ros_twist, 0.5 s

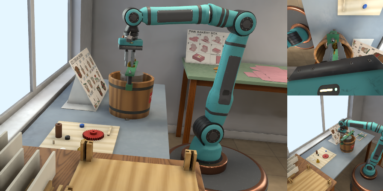R 490 175 300, 0 0 -100, 93 36 0, 16. Base. Camera 168 1664 645, 15 -94 -31, -98 -18 8

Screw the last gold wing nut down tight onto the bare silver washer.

twist: {linear: {x: -0.001, y: 0.001, z: -0.002}, angular: {x: 0.00, y: 0.00, z: 0.00}}
gripper: {position: 0.000}
cmd_vel: {linear: {x: 0.000, y: 0.000}, angular: {z: 0.000}}
